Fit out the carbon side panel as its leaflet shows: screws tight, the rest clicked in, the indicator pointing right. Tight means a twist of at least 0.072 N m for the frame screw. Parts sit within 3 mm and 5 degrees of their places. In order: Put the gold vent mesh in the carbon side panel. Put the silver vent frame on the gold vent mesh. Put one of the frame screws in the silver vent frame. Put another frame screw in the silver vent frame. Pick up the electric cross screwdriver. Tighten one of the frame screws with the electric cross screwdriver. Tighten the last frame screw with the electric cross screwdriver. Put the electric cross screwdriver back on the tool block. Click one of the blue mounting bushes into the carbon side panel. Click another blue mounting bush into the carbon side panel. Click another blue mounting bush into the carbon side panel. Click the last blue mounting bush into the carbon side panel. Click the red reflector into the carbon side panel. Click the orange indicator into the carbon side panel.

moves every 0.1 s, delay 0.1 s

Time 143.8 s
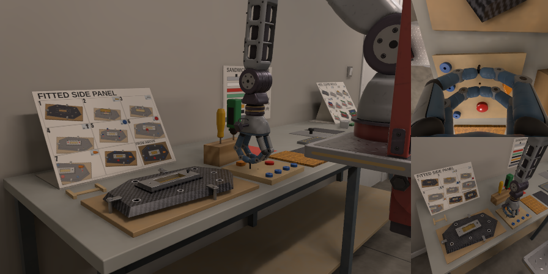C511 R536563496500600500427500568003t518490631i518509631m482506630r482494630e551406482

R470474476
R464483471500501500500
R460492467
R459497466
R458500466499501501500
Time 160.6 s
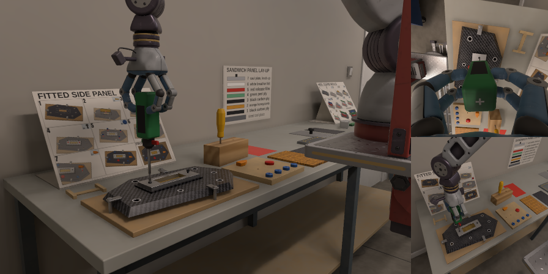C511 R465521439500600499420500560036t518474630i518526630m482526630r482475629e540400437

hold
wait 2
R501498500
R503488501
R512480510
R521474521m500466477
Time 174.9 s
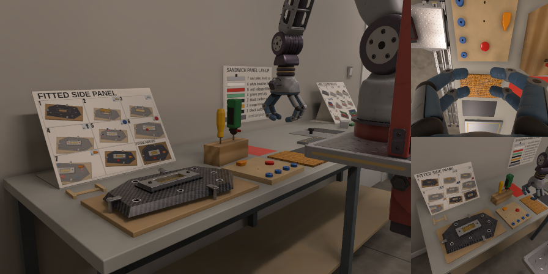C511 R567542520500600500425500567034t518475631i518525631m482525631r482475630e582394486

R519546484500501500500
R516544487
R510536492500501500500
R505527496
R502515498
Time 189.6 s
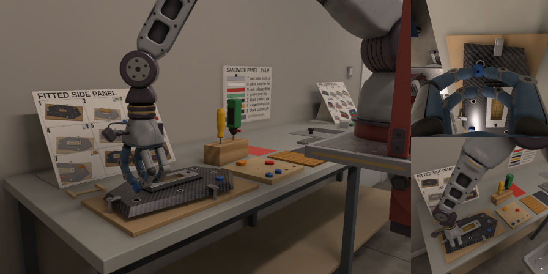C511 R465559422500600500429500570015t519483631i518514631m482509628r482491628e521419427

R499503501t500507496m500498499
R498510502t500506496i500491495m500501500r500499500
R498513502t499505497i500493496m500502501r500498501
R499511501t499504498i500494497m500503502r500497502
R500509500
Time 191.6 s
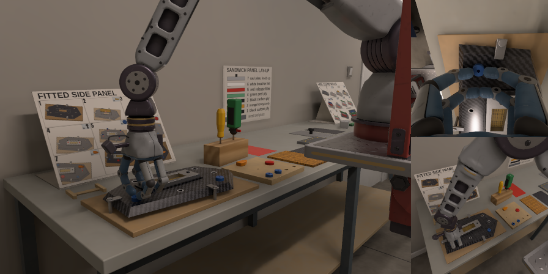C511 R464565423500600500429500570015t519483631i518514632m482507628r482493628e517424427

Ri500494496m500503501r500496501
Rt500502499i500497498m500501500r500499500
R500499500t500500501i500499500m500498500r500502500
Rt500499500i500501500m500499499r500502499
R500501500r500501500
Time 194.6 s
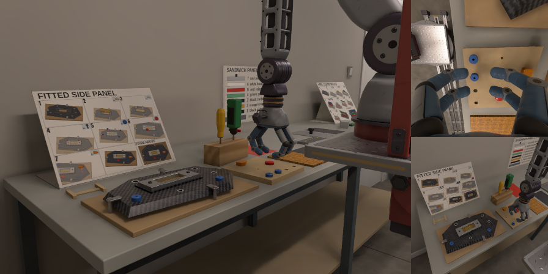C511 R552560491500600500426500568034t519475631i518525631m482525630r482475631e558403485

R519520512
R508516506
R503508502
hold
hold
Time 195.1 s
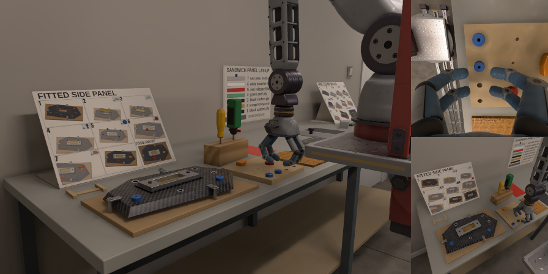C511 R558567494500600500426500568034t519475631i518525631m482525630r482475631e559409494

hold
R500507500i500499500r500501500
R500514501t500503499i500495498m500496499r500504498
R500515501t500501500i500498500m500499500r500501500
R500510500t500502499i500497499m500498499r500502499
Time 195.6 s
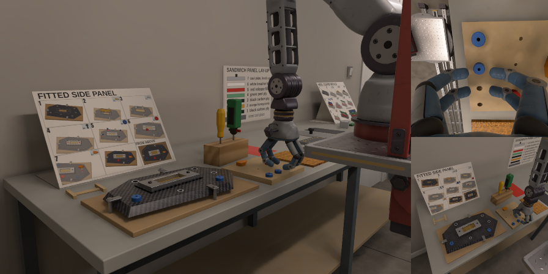C511 R558571494500600500426500568029t519477630i518522630m482523630r482477630e557413497

Rt500504499i500494498m500494498r500507498
Rt500499500i500499500m500499500r500501500
R500500500t500499501i500502501m500501501r500498501
Rr500496502
Rt500501501i500499501m500499501r500501501
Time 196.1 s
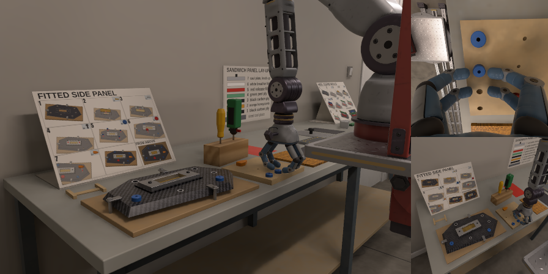C511 R558572494500600500426500568029t519477630i518522630m482522630r482478630e556415498

Rt500505500i500495500m500496500r500504500
Rt500506500i500495500m500495500r500505500
Rt500505500i500495500m500495500r500505500
Rt500503500i500495500m500496500r500505500
Rt500502500m500495500r500505500
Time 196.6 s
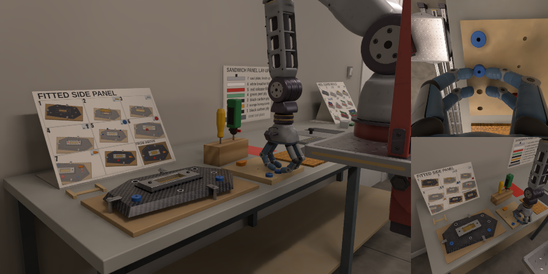C511 R558572494500600500426500568017t519483631i518517631m482517630r482484630e556415498

Rt500499499i500497499m500498499r500502499
Rt500501498i500495497m500497498r500503498
R500500500
R500496500t500504499i500494498m500496499r500504499
R500491500m500496499r500504499
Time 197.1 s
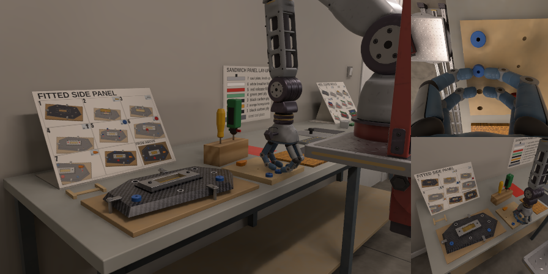C511 R558571494500600500426500568016t519483630i518515630m482512628r482488629e556414497

R499483499t500505498i500493498m500496499r500504499
R495477499t500507497i500491497m500496499r500504499
R485472497500501500500t500508496i500490495m500496498r500504498
R473471496t500509496i500488494m500495498r500504498
R461477494i500487493r500504498
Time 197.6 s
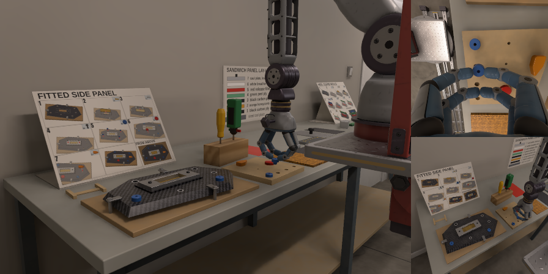C511 R552559493500600500427500568015t519483631i518515631m482507627r482493627e560402485

R453486493500501500500t500508496i500489494m500498499r500502499
R449493492t500506497i500491496m500500501r500500501
R448497492t500505497i500493496m500502501r500498501
R448500492i500494498m500503502r500497502
R448500492499501501500t500504498i500495498
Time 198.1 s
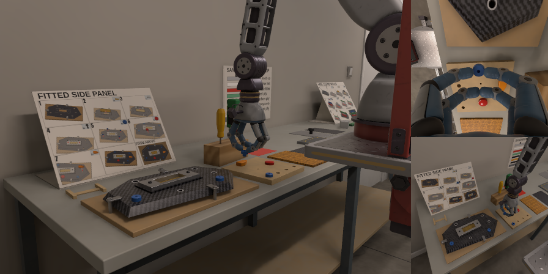C511 R526555490501600500428500569015t519483632i518515631m482508628r482492628e549402473

R448500491m500503501r500498501
R449501492500501501500t499503499m500502501r500498501
R453502492i500495498m500502501
R458504494500501500500i500496498r500498501
R468506495t500502498
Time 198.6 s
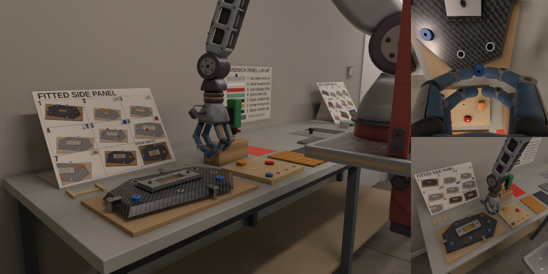C511 R501556486501600500429500571015t518483632i518515632m482511630r482489630e538408467

R478508497
R489505498500500501500
R496502500t500504498i500494497m500499499r500502499
Rt500505497i500493496m500497498r500503498
Rt500506497i500492496m500496498r500504498
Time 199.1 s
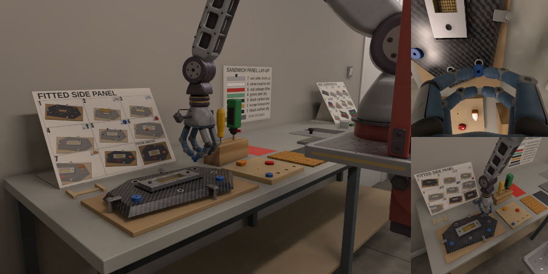C511 R494558485500600500429500571015t518483631i518515632m482510629r482490629e534411467

R500501500m500497499
R499507499m500499500
R498513499t500505497i500493496r500500501
R499514499t500504498i500494497m500502501r500498501
R499511499
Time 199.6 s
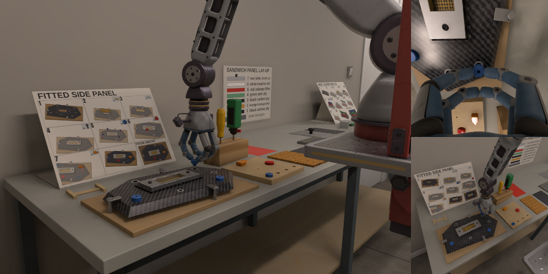C511 R494562485500600500429500571015t518483631i518515632m482508628r482492629e532414467

R500508500t500503499i500495498m500503502r500498501
R500506500m500502501r500498501
R500507500i499496498m500502501
R500508500
R500509500r500499500
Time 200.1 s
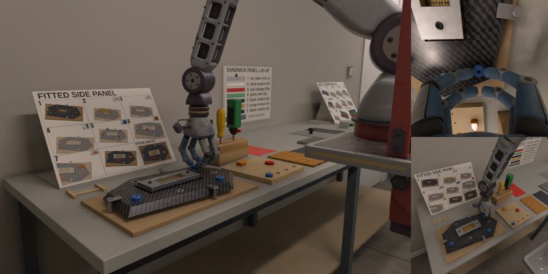C511 R494566485500600500429500571016t518483631i518515631m482511630r482489630e530417468

R500511500t500504499i499493498m500498499r500502499
R500511500t500506499i500492498m500496498r500503498
R500509500
R500504500r500502499
R500499500i500491498
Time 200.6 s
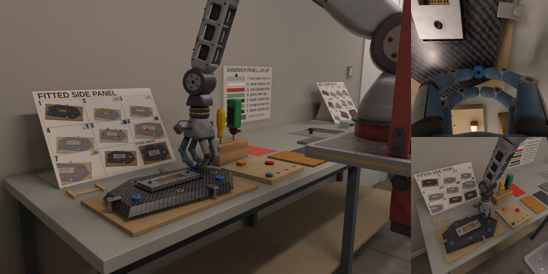C511 R494566485499600499429500571016t518483630i518515630m482508628r482492628e530417469

R500497500t500506499r500501500
R500496500
R500496500t501507496i500490495m500499499r500502499
Rm500498499
Rt500505497i500491495m500500501r500499500
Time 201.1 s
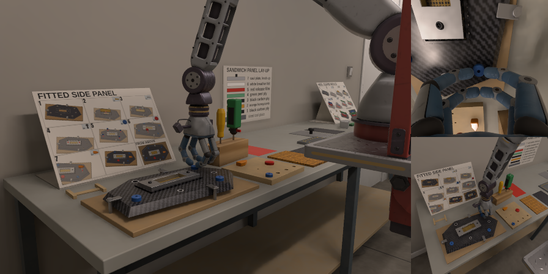C511 R494565485500600500429500571013t519485631i518514632m482507628r482493628e531416468

Rt500504499i500494497m500501501r500498501
Rt500497503i500506503m500506503r500493503
Rt500494502i500510503m500509502r500491503
R500501500t500491501i500512502m500512502r500489502
R500502500t500490500i500512500m500512500r500488500
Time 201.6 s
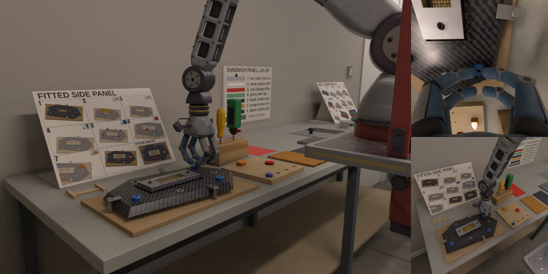C511 R494565485500600500429500571016t519483631i518516631m482515631r482484631e531416468

Rt500492500i500509500m500510500r500491500
R500498500m500506500r500494500
R501493500
R506488500
R513484501
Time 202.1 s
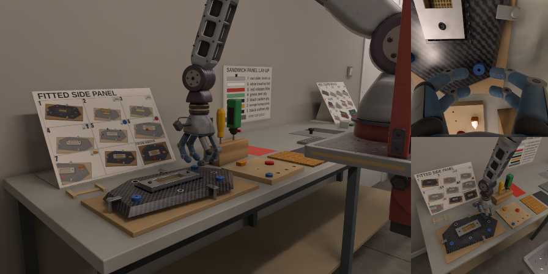C511 R495562485500600500429500571033t519475631i518524631m482525631r482475631e532414467

R526486501
R539490501500499500500
R547495501
R551497501500499500500
R552499501
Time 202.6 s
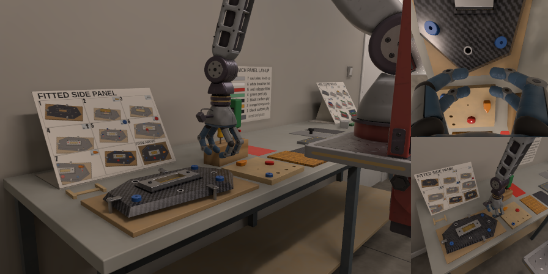C511 R515558485499600500428500570033t519475631i518525631m482525631r482475631e543405470

R553500501500499499500
R553503501500498499500
R552505501
R546510501
R539515500
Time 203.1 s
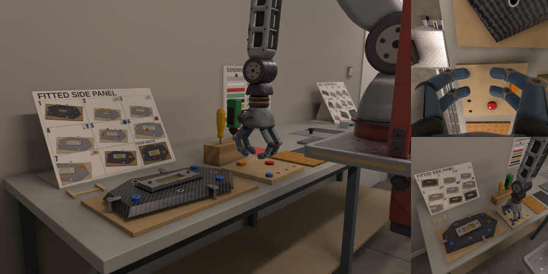C511 R542560485500600500427500568033t519475631i518525631m482525631r482475631e552403478

R526518500500499500500
R514518500
R505512500
R502504500500500499500
hold
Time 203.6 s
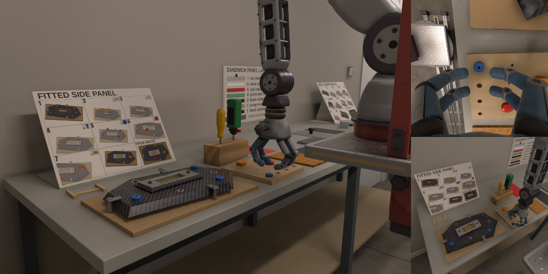C511 R550566485500600500426500568033t519475631i518525631m482525631r482475631e550409485

hold
R500507500t500502500i500498500m500498500r500502500
R500514500
R499515501
R500510500
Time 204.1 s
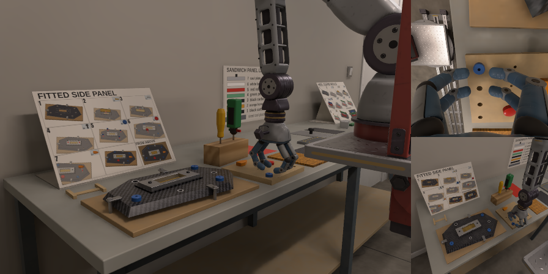C511 R549571485500600500426500568030t519477631i518523631m482523631r482477631e547413488

R500505500
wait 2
Ri500498500m500498500r500502500
Rt500504500i500495500m500495500r500505500
Rt500507500r500505500
Ri500495500m500495500r500505500
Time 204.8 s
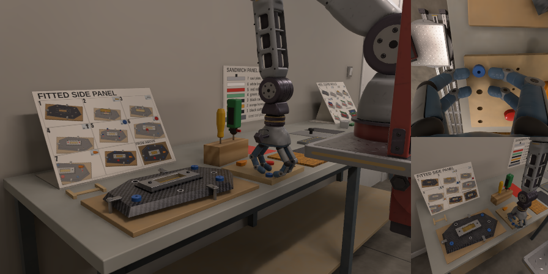C511 R549572485500600500426500568025t519479631i518520631m482520631r482480631e546415489

Rt500503500i500495500m500495500r500505500
Rt500502500i500495500m500495500r500505500
Rt500499499i500498499m500498499r500502499
Rt500501497i500495497m500497497r500503497
R500500500t500501498m500498498
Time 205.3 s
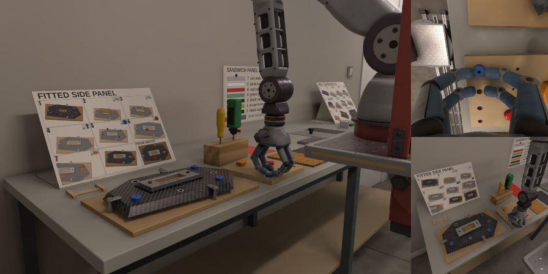C511 R549572485500600500426500568017t519483631i518516631m482514630r482486630e546415489

R500496500t500504499i500495499m500496499r500504499
R500490500t500505499i500494498m500496499r500504499
R498481500500498500500i500493498m500496499r500504499
R493474501500496500500t500506498i500491496m500496499r500505499
R480471501500492500500t500507497i500489495m500495499r500505499
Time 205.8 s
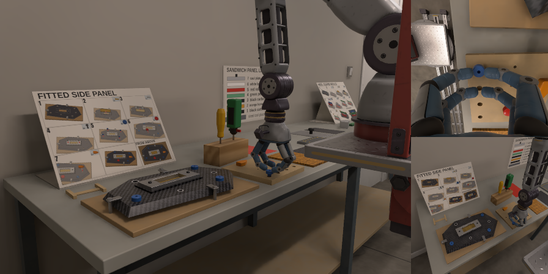C511 R549566485500600500425500566016t519483631i518515631m482509628r482491628e551407484

R466472502500489500500t500508496i500488494m500495498r500505498
R454480502500487500500t500509495m500495498r500504498
R448488503500487500500t500508496i500489495m500498499r500502499
R445496503500487500500t500506497i500491497m500500501r500500501
R445498502500487500500t500505497i500493497m500502501r500498501
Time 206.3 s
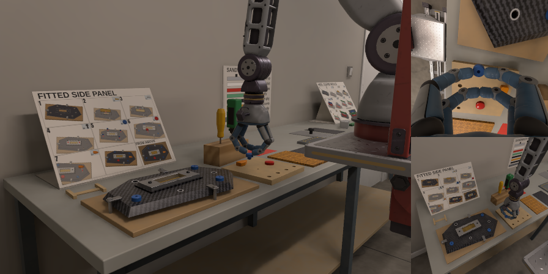C511 R528556487500600500413500550015t519484632i518515631m482506627r482494627e548402472

R444500499500487500500t500504498i500494497m500503502r500497502
R445500495500486501500
R446500491499486501500t500503498i500495497m500503501r500498501
R446500487499487500500r500498501
R447500482500487500500t500503499i500496498
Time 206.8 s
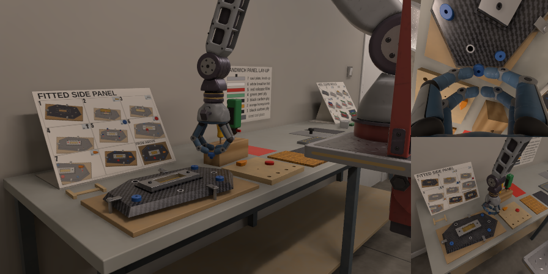C511 R499556485500600500404500527015t519484631i518515632m482510629r482491629e536409465

R449500478500487501500r500498501
R452500474500487501500t499502499
R454501471500486501500
R455500468500486501500
R456500467500487500500t500503498i500495497r500501499
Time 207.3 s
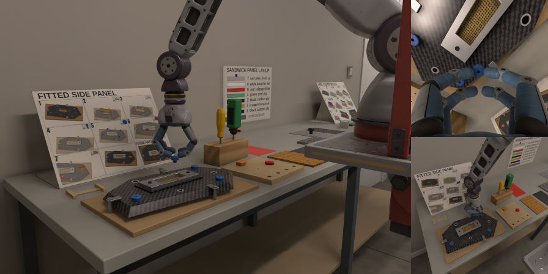C511 R473556472500600500400500502015t518483632i518515632m482511630r482489630e525417455

R459502468500488500500t500504498i500494497m500499500r500502499
R463504472500489501500m500498499
R472506478500492501500i500493497r500502499
R481508485499495500500
R490506492i500494497
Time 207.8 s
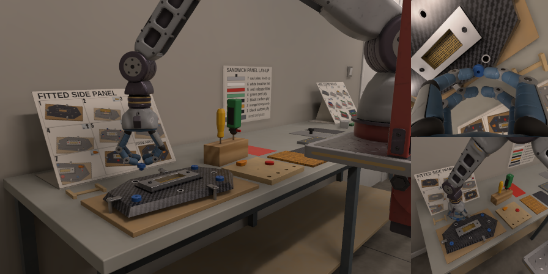C511 R454558457500600500401500484015t518483632i518515631m482509629r482491629e517426447

Ri500495497r500499500
R500499500500500501500i500495498m500501501r500499501
Rt501503498i500496498m500502501r500498501
hold
R500501500
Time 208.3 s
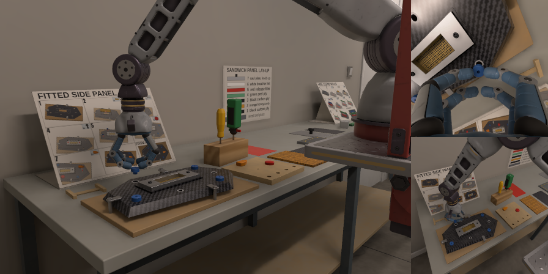C511 R453559456500600500402500483015t518483632i518515631m482510629r482490629e517426447

R500507500
R500513499
R500513499
R500510499i500495498m500499500r500501500
R500507500
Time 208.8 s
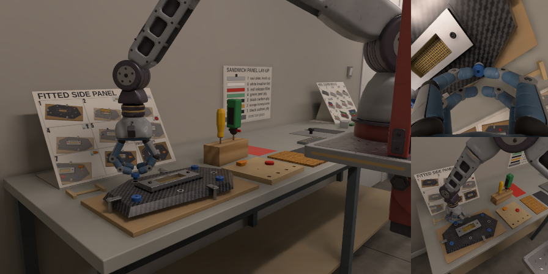C511 R453563456500600500402500483015t519483632i518515631m482511630r482489630e515429447

R500507500i500495497
R500507500
R500508500
R500509500
R500511500t500506498i500492497m500497498r500503498
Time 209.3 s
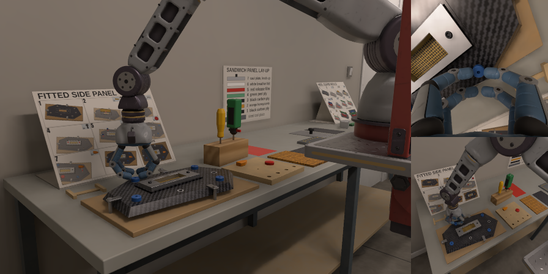C511 R453566456500600499402500483016t519483630i518515630m482510630r482490630e514431447

Rm500496498r500504498
Ri500491498
R501504500t500507499i500490498r500502499
R501499500t500508498i500489497m500498498r500502498
R501496500m500497498r500503498
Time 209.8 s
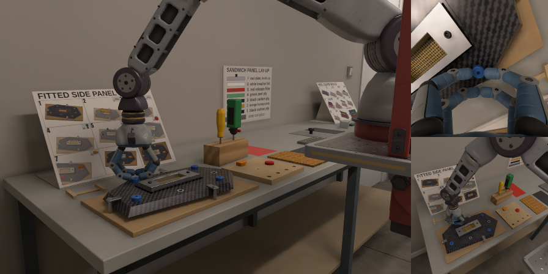C511 R453566456500600499402500482016t519483630i518515630m482507628r482493628e514431448

R500495500
R500496500501500500500i500488494m500498499r500502499
Rt499506497i500490495m500500501r500500501
R500497500t499505497i500492495m500502501r500498501
Rt500504498i500493496m500503502r500497502
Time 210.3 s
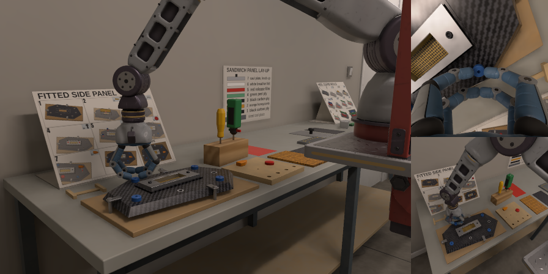C511 R453565456500600500402500483015t519484632i518515632m482507628r482493628e514430447

Rt500503498i500495497m500502501r500498501
Rt500499501i500502501m500502501r500497501
R500502500t500497501i500506502m500504501r500496501
Rt500494501i500508501m500507501r500493501
Rt500492500i500510500m500510501r500490501
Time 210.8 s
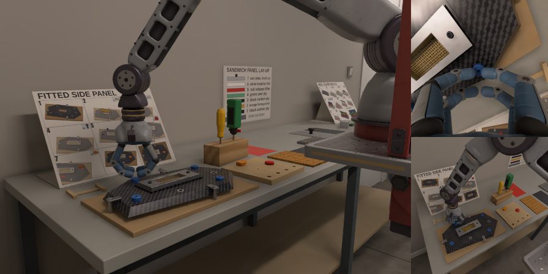C511 R453565456500600500402500483011t518485631i518513630m482511629r482489630e514430447

R500498500t500490501i500511500m500512501r500488501
R501494501t500489501i500511500m500512500r500488500
R506487504500502500500t500491500i500510500m500511500r500489500
R513483508500504500500t500495499i500506500
R525485516500507500500
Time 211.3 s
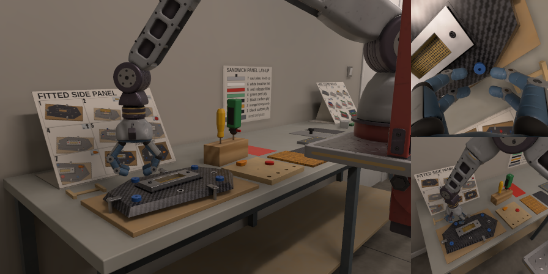C511 R454561457500600500401500484041t518471631i518528631m482527630r482473630e517426448

R537491524500509500500
R545495528500511500500
R548498530500512499500
R548499531500512499500
R548500531500512500500
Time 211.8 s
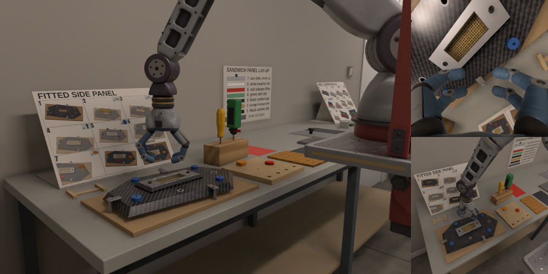C511 R475558470500600500400500503044t518470630i518530631m482530630r482470630e527415457

R548500530500512500500
R549500530500512499500
R548500530500512499500
R548500530500512499500
R548500531500512500500
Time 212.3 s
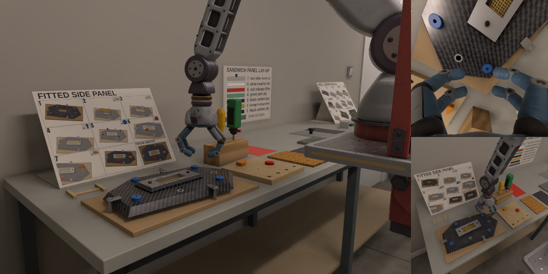C511 R501558486500600500403500525044t518470630i518530631m482530630r482470630e539409469

R549500531500512500500
R548500531501512499500
R548500530501512499500
R548501530500513499500
R549501531500513500500
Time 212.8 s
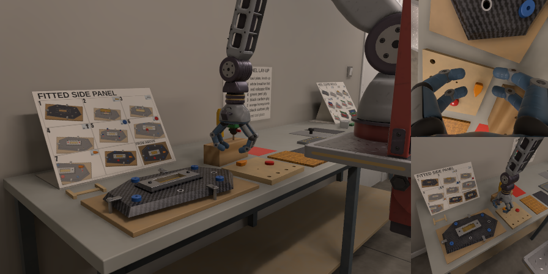C511 R526558502500600500411500545044t518470630i518530631m482530630r482470630e552405482

R548501531500512500500
R548503529500512499500
R543510527501511499500
R537516524501510499500
R525520516500507499500
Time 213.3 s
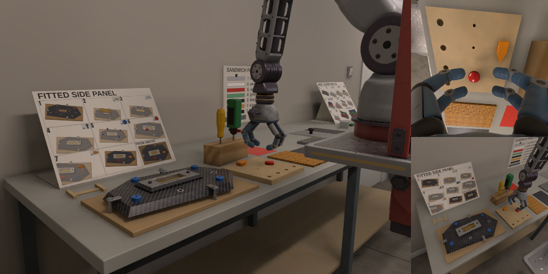C511 R550560517500600500423500563044t518470630i518530631m482530630r482470630e566407497

R514520509500504500500
R506513503
R502504501501501500500
hold
hold
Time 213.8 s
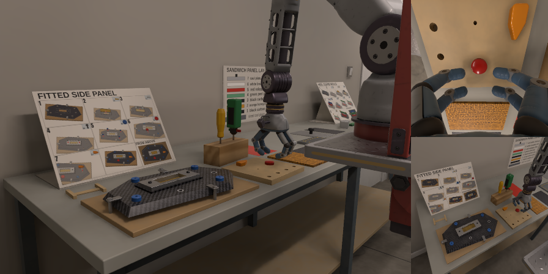C511 R556567520500600500427500568044t518470630i518530631m482530630r482470630e567412502

R500508500t500502500i500498500m500499500r500502500
R499515500m500498500
R499515500
R500509500
R500504500
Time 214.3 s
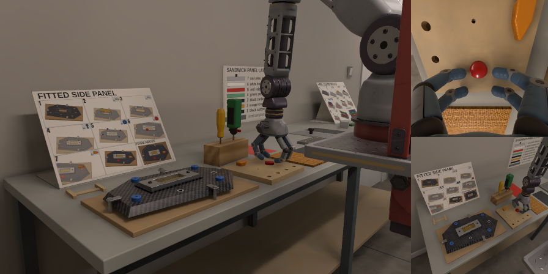C511 R556572520500600500427500568040t518472630i518528631m482528630r482472630e565416505

R500502500
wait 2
Rt500501500i500498500m500499500r500502500
Rt500505500i500495500m500495500r500505500
Rt500508500m500492500
Rt500506500i500495500m500495500r500505500
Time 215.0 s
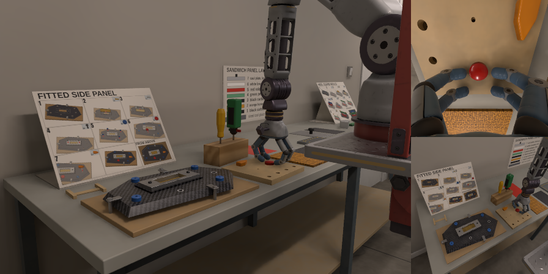C511 R556573520500600500427500568034t518475631i518525631m482525630r482475630e565417505

Rt500502500i500495500m500495500r500505500
Rt500496500i500495500m500496500r500505500
R500500500t500498499i500498499m500498499r500502499
Rt500502498i500496498m500496498r500503498
R500499500t500503499
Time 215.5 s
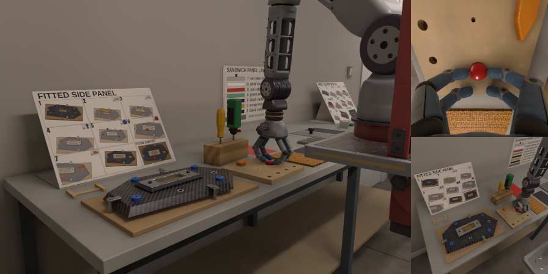C511 R556573520500600500427500568028t518476630i518520630m482519630r482481630e565417505

R500495500t500504499i500494498m500495499r500504499
R500490499t500504500
R499481498500503500500t500505499i500494498m500496499r500504499
R495473494500506500500t500506498i500492497m500496499r500505499
R487469483500511500500t500507498i500490497m500496499r500505499
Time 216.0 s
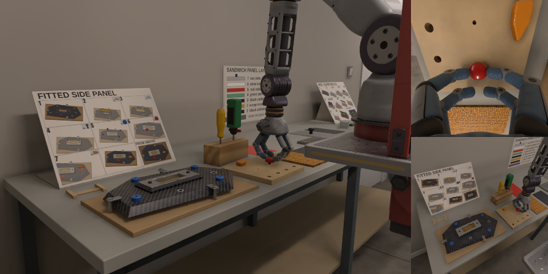C511 R555567519500600500429500570025t518478631i518519630m482513628r482485628e567410500

R478472471499515500500t500508497i500489496m500495499r500505499
R471481461499517500500t500509496i500488495
R468490456499518500500t500507496i500490496m500499500r500501500
R466496454500519500500t500506497i500492497m500502501r500498501
R466498454500519500500t500505498i500493498m500504502r500496502
